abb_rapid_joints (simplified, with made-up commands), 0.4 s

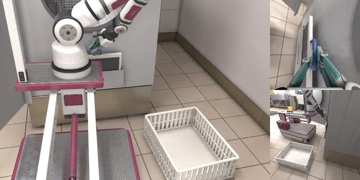R joints 89 55 49 139 30 9 -7, 709 -104 546, 45 53 -72, 82 8 57, 10. Torso joints 97. Camera -725 -76 1182, 83 -16 -53, -16 -99 5
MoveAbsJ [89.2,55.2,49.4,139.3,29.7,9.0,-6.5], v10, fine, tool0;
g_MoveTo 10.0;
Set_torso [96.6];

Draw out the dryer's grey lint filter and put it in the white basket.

MoveAbsJ [90.0,52.3,50.6,139.8,30.4,11.0,-5.5], v30, fine, tool0;
g_MoveTo 0.5;
